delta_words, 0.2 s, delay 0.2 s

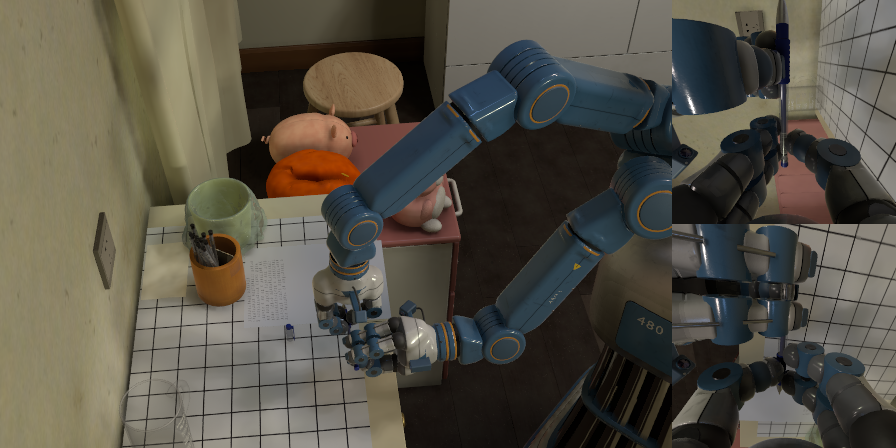R -23 1106 904, -7 100 -2, -99 -7 -15, 0, tips 0 -12 108, 15 9 112, -15 8 112. L -1 1117 841, -99 -1 -15, 0 100 -1, 1, tips 0 12 115, 15 -11 121, -15 -12 121. Camera 1248, -2 70 71, 100 3 0

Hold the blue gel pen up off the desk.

R right 0 open 6t500496500i500506497m500505498 L right 0 close 1t500484488i500517490m500519488
